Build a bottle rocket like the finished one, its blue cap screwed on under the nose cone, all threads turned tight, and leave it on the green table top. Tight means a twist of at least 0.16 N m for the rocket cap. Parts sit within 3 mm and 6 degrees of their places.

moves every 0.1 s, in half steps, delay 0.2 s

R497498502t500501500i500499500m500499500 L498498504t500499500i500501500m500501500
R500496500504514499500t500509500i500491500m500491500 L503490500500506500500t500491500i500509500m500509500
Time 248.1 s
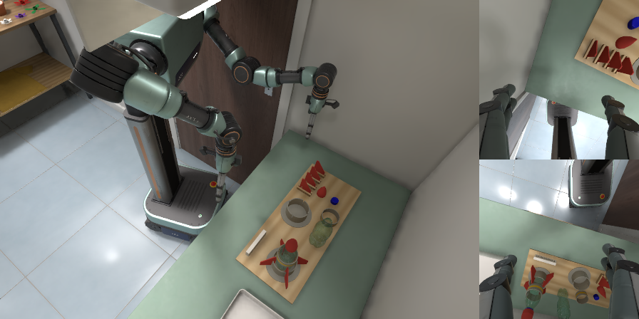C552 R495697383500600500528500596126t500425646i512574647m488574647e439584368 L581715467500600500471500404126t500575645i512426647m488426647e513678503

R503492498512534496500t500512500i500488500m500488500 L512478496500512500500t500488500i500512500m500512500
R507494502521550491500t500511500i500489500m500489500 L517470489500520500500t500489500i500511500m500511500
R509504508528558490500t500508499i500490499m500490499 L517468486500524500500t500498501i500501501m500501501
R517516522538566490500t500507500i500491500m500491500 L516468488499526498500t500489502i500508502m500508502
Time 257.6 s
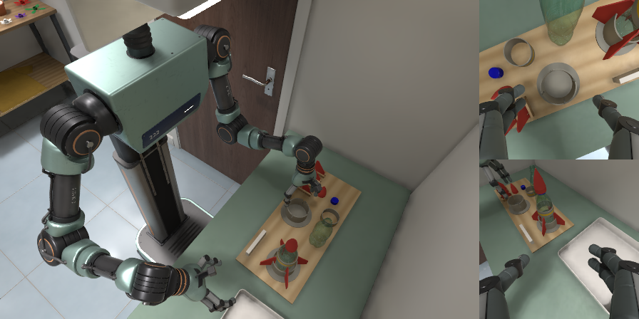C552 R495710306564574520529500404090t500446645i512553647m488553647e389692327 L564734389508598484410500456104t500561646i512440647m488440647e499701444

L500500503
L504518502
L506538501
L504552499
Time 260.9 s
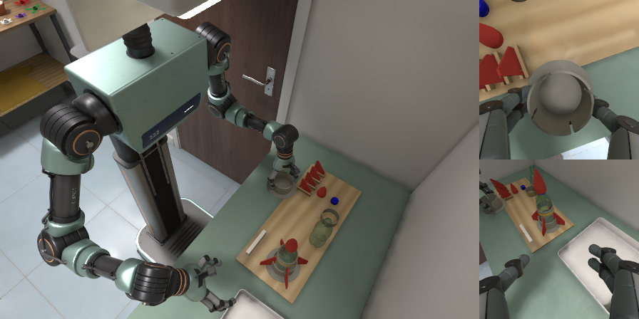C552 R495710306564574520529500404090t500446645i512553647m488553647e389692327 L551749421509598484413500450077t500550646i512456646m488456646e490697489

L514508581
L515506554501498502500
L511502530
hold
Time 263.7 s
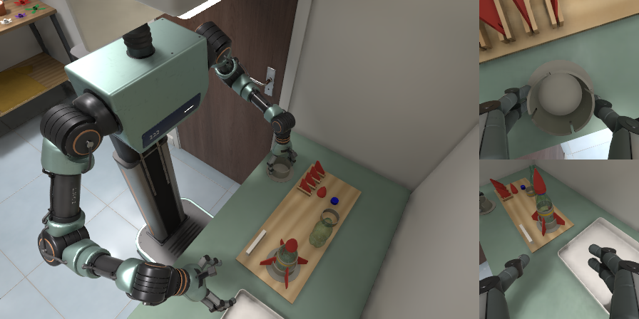C552 R495710306564574519529500404090t500446645i512553647m488553647e389692327 L554757441509598485415500447092t500557646i512448647m488448647e496685508

Lt500498500
L498484501
L498460501
L500438500500504500500
L500428497502512499500
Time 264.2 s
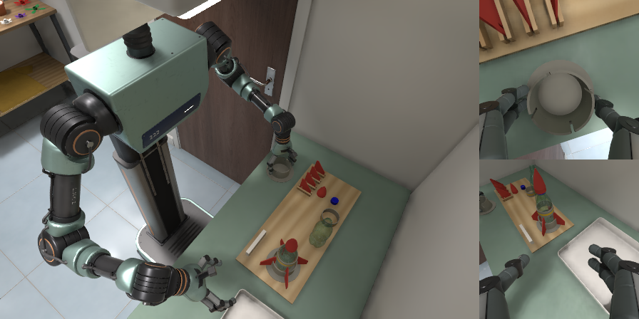C552 R495710306564574519529500404090t500446645i512553647m488553647e389692327 L554755441509598485415500447092t500555646i512446647m488446647e498682510

L505438491505532496500t500492500i500508500m500508500
L512466480508558494500t500488500i500512500m500512500
L517482474511578491500i500512500m500512500
L519488469511586491500t500493500i500512500m500512500
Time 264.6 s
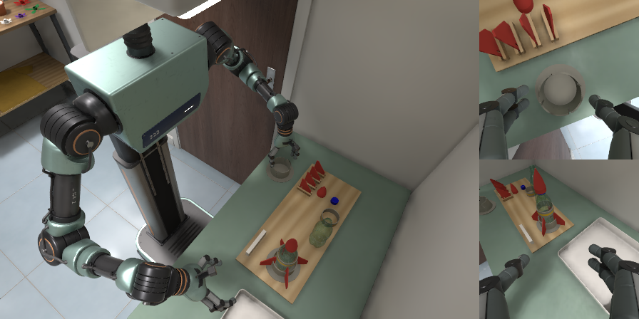C552 R495710306564574519529500404090t500446645i512553647m488553647e389692327 L555742440509599486408503461086t500552646i512449647m488449647e506678513

L520490471511586491500t500496500i500512500m500512500
L520490471511588491500t500496500i500512500m500512500
L520490471512588493500t500495500i500512500m500512500
L519490472511586494500t500489500i500512500m500512500
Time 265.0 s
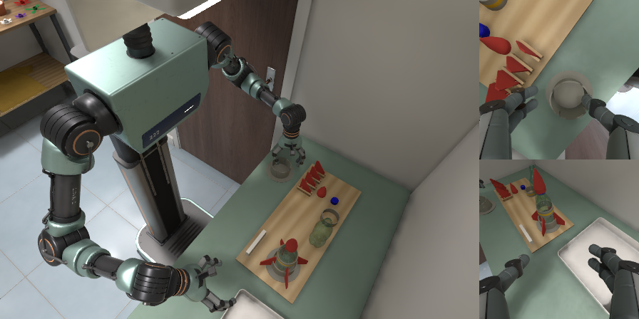C552 R495710306564574519529500404090t500446645i512553647m488553647e389692327 L560740434507599488403509523062t500543646i512464647m488464647e506688501

L520490471509588495500t500488500i500512500m500512500
L522490473509590495500t500488500i500512500m500512500
L522490470509590495500t500487500i500505500m500507500
L520492471509588495500t500487500i500505500m500505500
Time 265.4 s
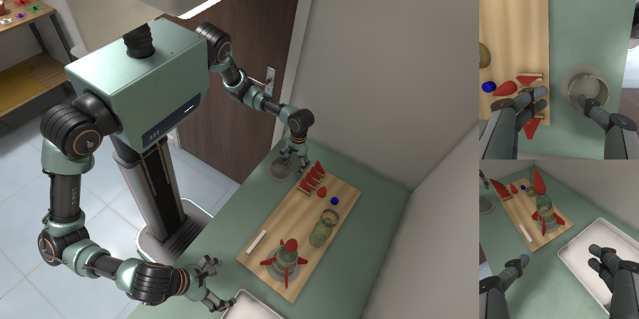C552 R495710306564574519529500404090t500446645i512553647m488553647e389692327 L564738428504600492436509576038t500532646i512477647m488477647e508694487

L520494471508588497500t500496500i500502500m500501500
L522496473507588499500t500496498i500507498m500506498
L522496473507588499500t500496500i500503500m500503500
L523496474507588499500t500494498i500503499m500503499
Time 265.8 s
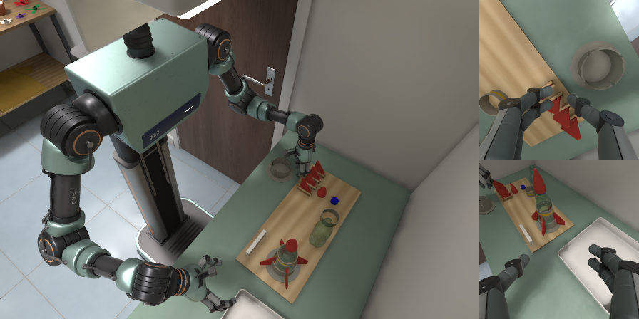C552 R495710306564574519529500404090t500446645i512553647m488553647e389692327 L569737421503600495494505600021t500521646i512483647m488483647e510697474

L518496478504580499500t500489497i500505498m500505498
L513498482504564499500t500498500i500499500m500500501
L508498488503542500500t500498500i500502500m500502500
Lt500504502i500497501m500497501
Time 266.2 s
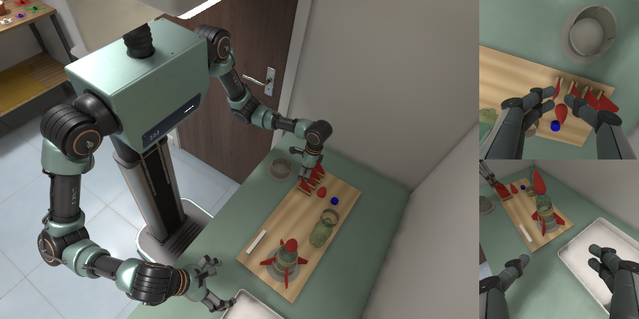C552 R495710306564574519529500404090t500446645i512553647m488553647e389692327 L573737416501600499550501586008t500513643i512488645m488488645e513697465

Li500498501
hold
hold
L500524503500502500500
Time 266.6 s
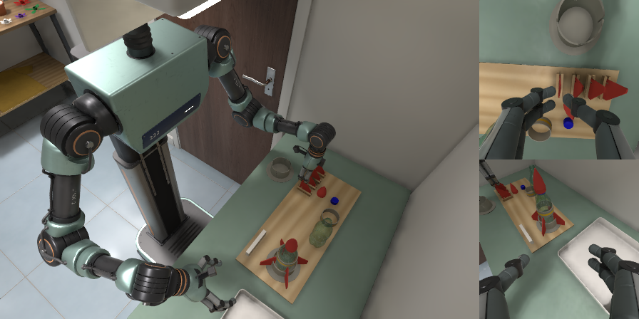C552 R495710306564574519529500404090t500446645i512553647m488553647e389692327 L574737415500600500561500579013t500515645i512486646m488486646e514697463

L500548503500504500500
L497554502
L498540501t500497500i500504500m500503500
L498522501t500496500m500504500
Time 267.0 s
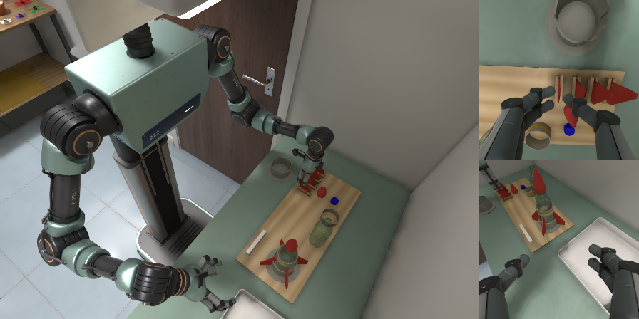C552 R495710306564574519529500404090t500446645i512553647m488553647e389692327 L574744415500600500563500578013t500516645i512486646m488485646e512698463

Lt500496500i500505500
Lt500496500i500505500m500504500
Lt500496500i500505500m500504500
Lt500496500i500505500m500504500
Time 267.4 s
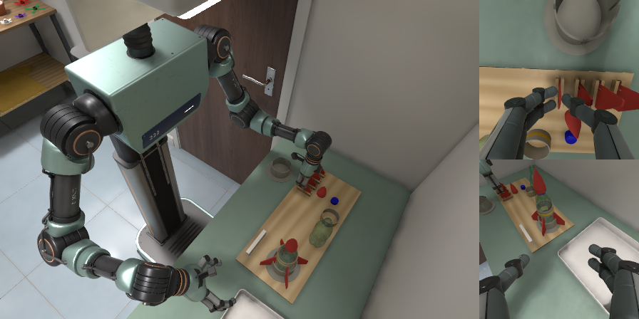C552 R495710306564574519529500404090t500446645i512553647m488553647e389692327 L574747415500600500563500578005t500511645i512490647m488489646e511698463

Lt500498500i500502500m500504500
Lt500501500i500500499m500504500
Lt500495498i500505498m500503499
Lt500485493i500512495m500509496
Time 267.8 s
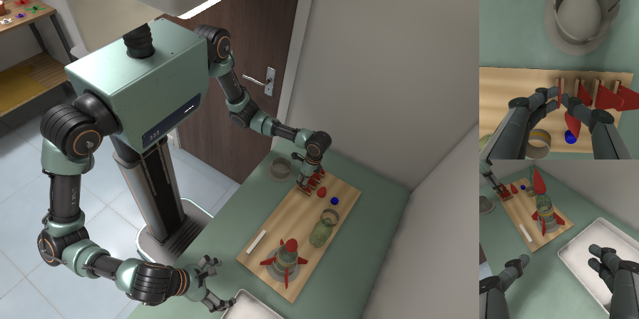C552 R495710306564574520529500404090t500446645i512553647m488553647e389692327 L574747415500600500563500578001t500510646i512492647m488492647e511698463

Lt500476487i500518491m500515492
Lt500475485i500519490m500517490
L498494501t500476486i500520490m500518491
L498474501
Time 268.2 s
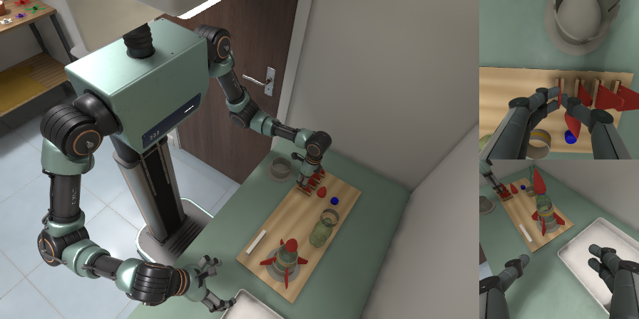C552 R495710306564574520529500404090t500446645i512553647m488553647e389692327 L574747415500600500563500578000t500508645i512494646m488494646e511698463

L497454502499496498500
L487452510499476498500
L472464520500452500500
L464476529500432500500
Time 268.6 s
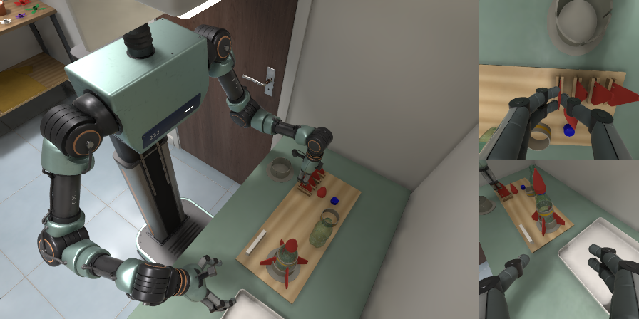C552 R495710306564574520529500404090t500446645i512553647m488553647e389692327 L573740416501600499557500582000t500508645i512494646m488493646e512698465

L461482531500420500500
L462488533500414500500
L465490530500412500500
L468492531499410498500
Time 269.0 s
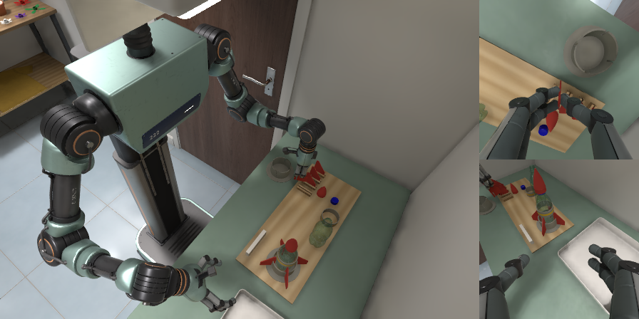C552 R495710306564574520529500404090t500446645i512553647m488553647e389692327 L566736422501600500507500600000t500508645i512494646m488493646e508698473

L472494530499412498500
L474496531499412498500
L475496530499412498500
L475496530500414500500
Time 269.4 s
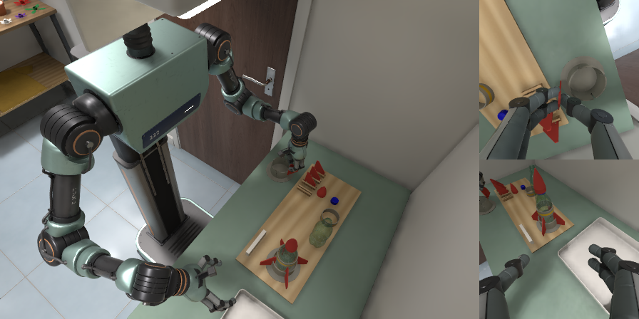C552 R495710306564574520529500404090t500446645i512553647m488553647e389692327 L560735428502600501445501584000t500508645i512494646m488493646e505696483

L477496529497412500500
L478496530499410498500
L478498530499412498500
L476498531499410498500
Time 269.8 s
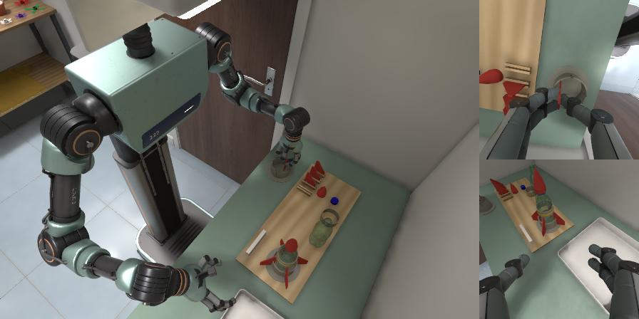C552 R495710306564574520529500404090t500446645i512553647m488553647e389692327 L555735434503600502407502536000t500508645i512494646m488493646e504693493

L475498530499412498500
L474500531499410498500
L472500532500412497500
L471498534499414496500
